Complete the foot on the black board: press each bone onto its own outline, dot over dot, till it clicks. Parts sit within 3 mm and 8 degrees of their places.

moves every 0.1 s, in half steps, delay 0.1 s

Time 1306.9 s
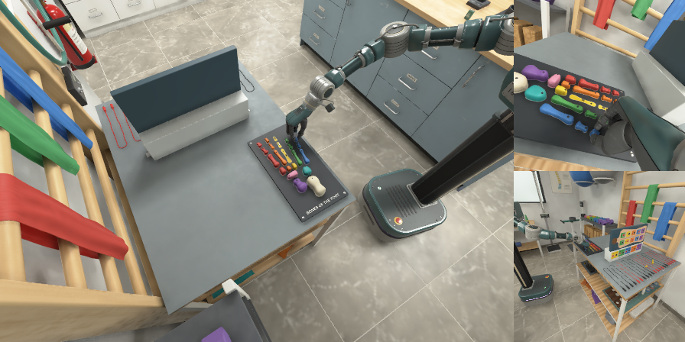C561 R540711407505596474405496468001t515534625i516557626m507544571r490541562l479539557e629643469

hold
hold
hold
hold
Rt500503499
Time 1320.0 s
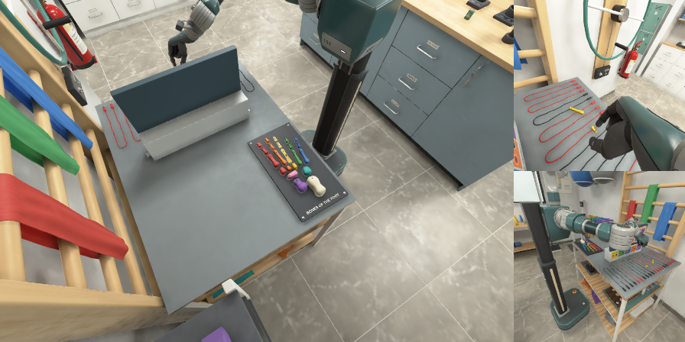C561 R416667471481591464412500548010t515529625i515565626m507543575r490540566l479539560e485619551

hold
hold
hold
hold
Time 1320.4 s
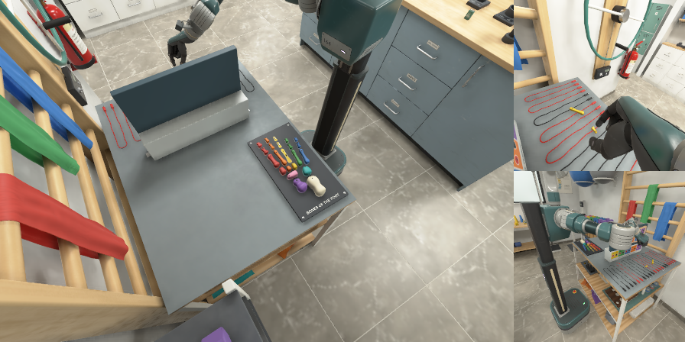C561 R416667470481591464412500548010t515529625i515565626m507543575r490540566l479539560e484619551

R484512496
R466528491
R446544488
R431556484
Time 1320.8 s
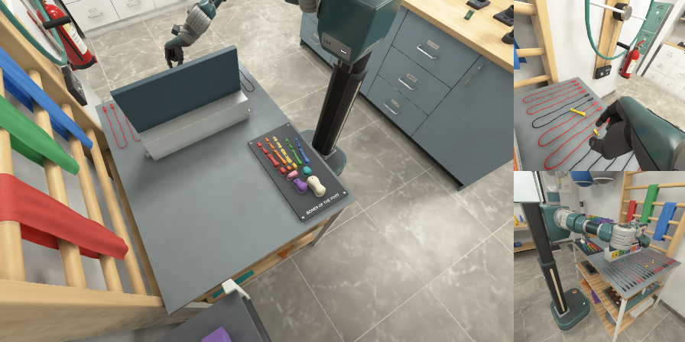C561 R411672469481591464412501548010t515529625i515565626m507543575r490540566l479539560e482621549

R418570483
R411580481
R411586481500498503500
R414588481
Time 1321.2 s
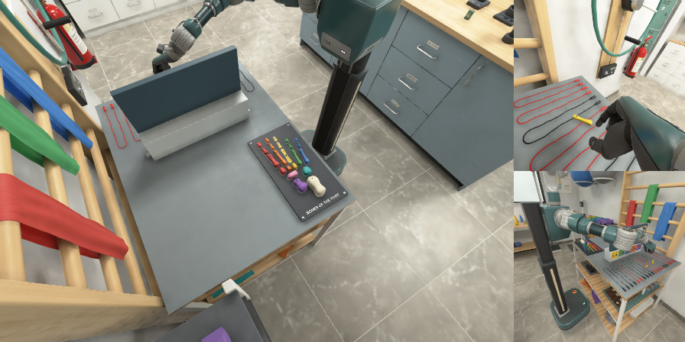C561 R392688465482592464412501547010t515529625i515565626m507543575r490540566l479539560e476628537

R427582485e475540418
R442570487
R460552491
R476538496
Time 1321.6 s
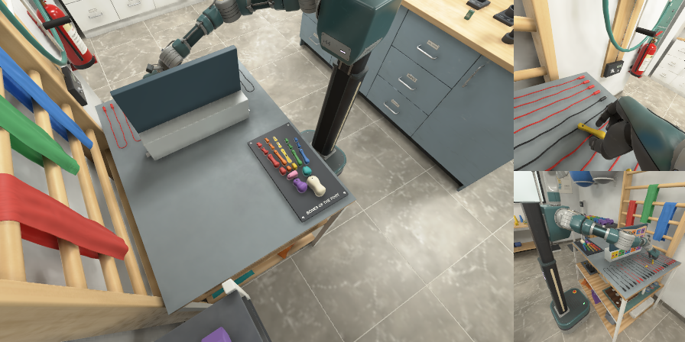C561 R377705462482591464411500546010t515529625i515565626m507543575r490540566l479539560e471636521

R489518500
hold
hold
hold
R494508494
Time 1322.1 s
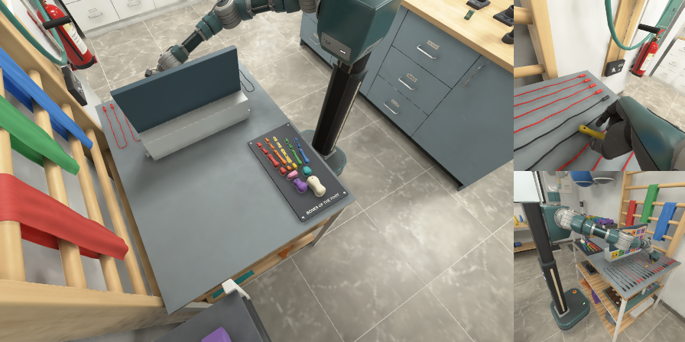C561 R374709462481591464412500547010t515529625i515565626m507543575r490540566l479539560e470639515

R487520490
R492524491
R499520499
R504514501
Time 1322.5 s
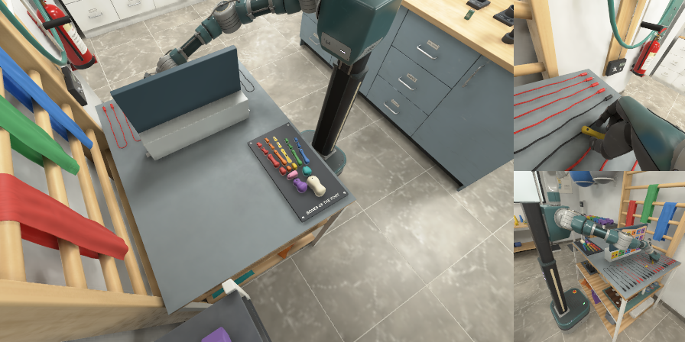C561 R372712460481591464412500547010t515529625i515565626m507543575r490540566l479539560e470642510

R504508501t500504500i500496500
R504504499t500507500i501494500
R504502499i501493500
Rt499506500i500493500
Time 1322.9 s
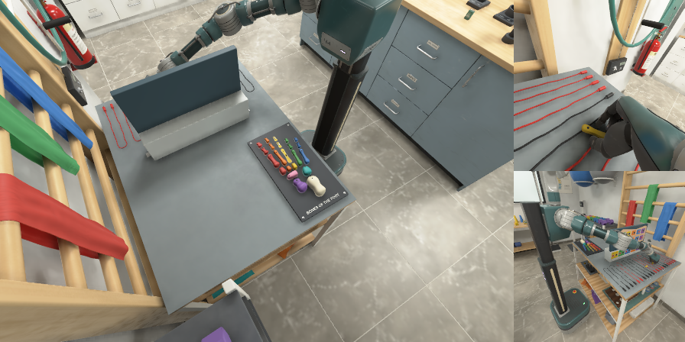C561 R372715460481591464412500547004t516532625i516561626m507543575r490540566l479539560e470643509

Rt499506500i500494500
Rt499505499
R504504501t500507498i501494498m500500499l500500499
Rt500511496i502490496m500500497r500500497l500500497
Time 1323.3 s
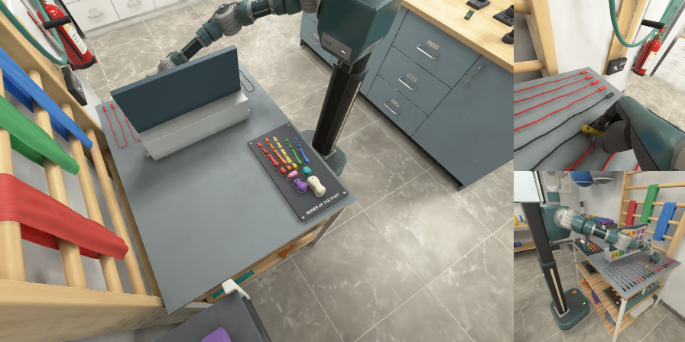C561 R372714460481591464412500547001t516534626i516557627m507543575r490540566l479539560e470643509

Rl501500497
R504500501t500513496i502489496m500500497r500500497
R504482501503498500500m500500497r500500497l501501498
R504460501503494500500m500500497l501500498
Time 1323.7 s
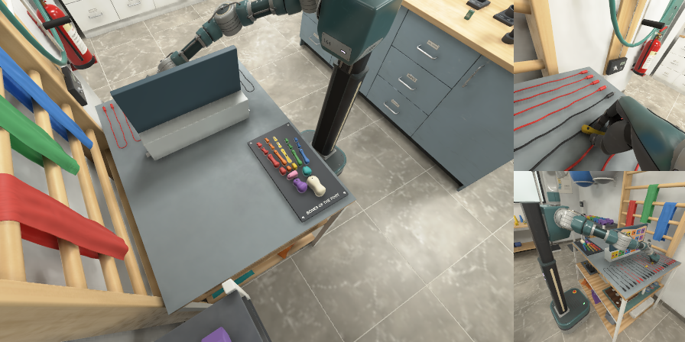C561 R372715460481591464412500547000t516535625i516556626m507544572r490540563l479539557e470643509

R514432494504478499500t500509498i501492498m500500497r500500497l500500498
R528414492507462496500t500507498i501493498m500500497l500500498e497452551
R544400485510448496500r500501499l500501499
R557394481513440496500t501508498
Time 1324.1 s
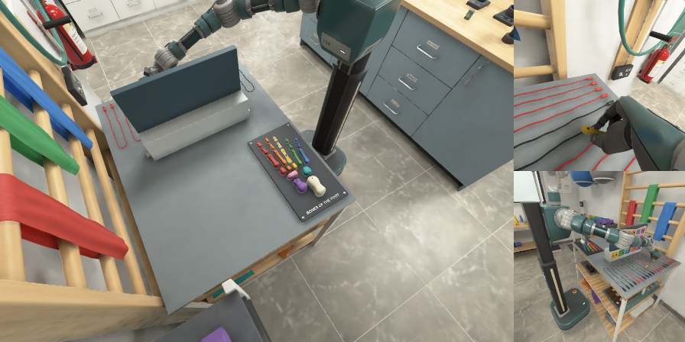C561 R375703459488593465405500533000t515535625i516557626m507544568r490540560l479540554e470636517

R567392476516434496500t501510497i501491497r500502499
R572392474516434499500
R575394471514434500500t501511497i501490497m500501498r499501498l500501499
R578396471514434500500t501512496i502489496l500501498
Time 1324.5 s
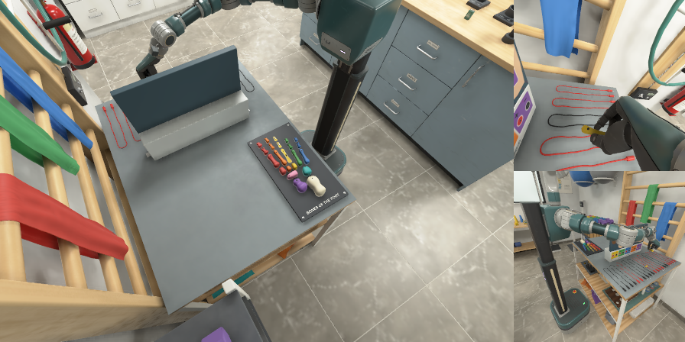C561 R390678455506597475402501481000t515535625i516556626m507544567r490542559l479540554e472624531

R579398472514432503500m500501498r499501498
R581398471514432506500m500500498r500501498e500470506
R582398469513434507500m500500498l500500499e499470501
R584398468513434507500e494472491
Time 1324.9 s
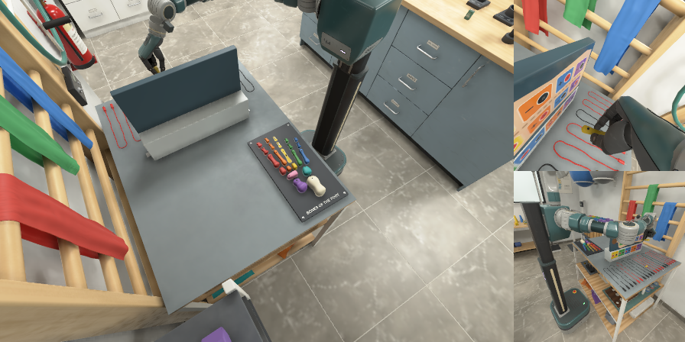C561 R405659450511599488419502442000t515536625i516556626m507545564r490543557l478541552e473620533

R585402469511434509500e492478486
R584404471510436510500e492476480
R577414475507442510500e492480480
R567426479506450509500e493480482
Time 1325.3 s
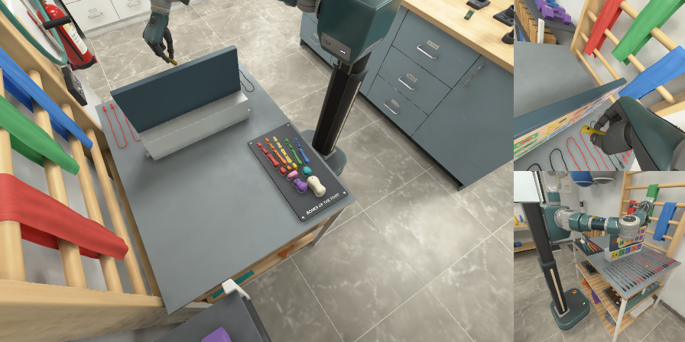C561 R422638445506600501454504411000t515536625i516556626m507545563r490543556l478541551e472614531

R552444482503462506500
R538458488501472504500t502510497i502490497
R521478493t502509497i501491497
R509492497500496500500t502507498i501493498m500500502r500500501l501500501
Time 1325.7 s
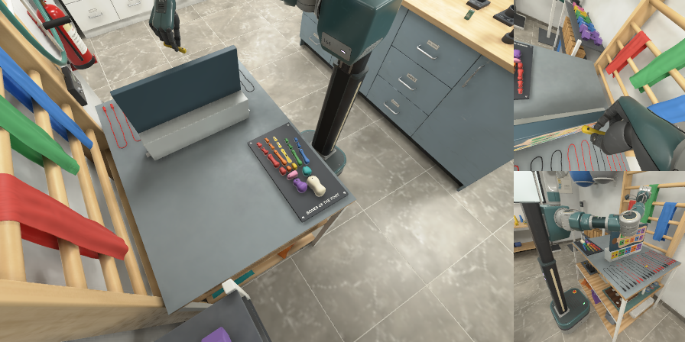C561 R433626441499600505482504402000t515536625i516556626m507545563r490543556l478541551e471610528

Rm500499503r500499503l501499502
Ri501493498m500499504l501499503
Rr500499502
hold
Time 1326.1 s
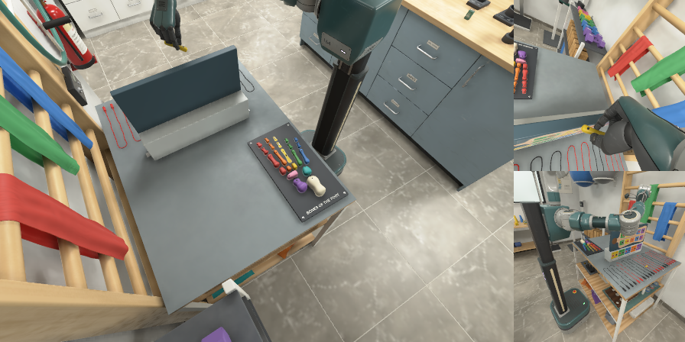C561 R433625441499600505484504401000t516536625i516557626m507544566r490542559l479541553e470610528

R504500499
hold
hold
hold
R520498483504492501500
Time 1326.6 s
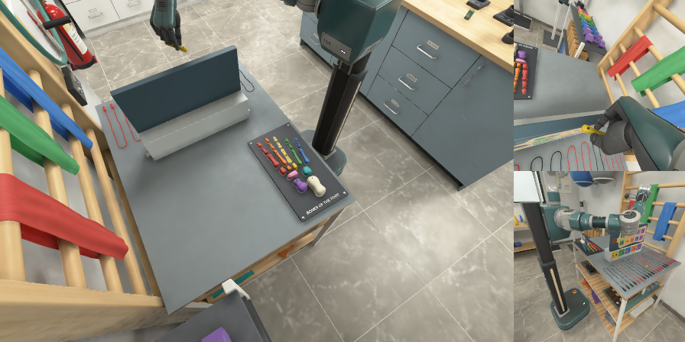C561 R433625441500600505484504401000t516536625i516557626m507544567r490541560l479540554e470610528

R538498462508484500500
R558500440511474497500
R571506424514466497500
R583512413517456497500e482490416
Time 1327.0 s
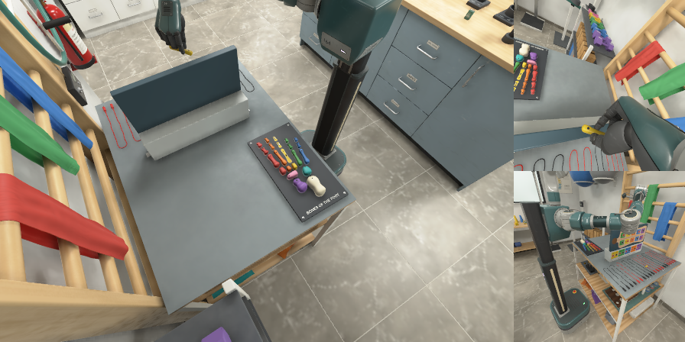C561 R440625434499600510495509401000t516536625i516557626m507544567r490541560l479540554e468609521

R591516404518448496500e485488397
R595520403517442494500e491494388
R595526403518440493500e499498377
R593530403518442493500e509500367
